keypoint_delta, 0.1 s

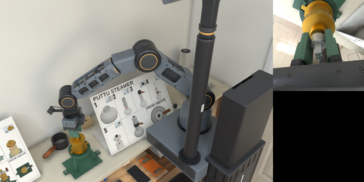R -279 836 835, 0 100 0, 14 0 99, 25. Base. Camera 1040, -1 60 80, 100 2 0

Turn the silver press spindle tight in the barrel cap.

R500500500495500528505500472 B500500500
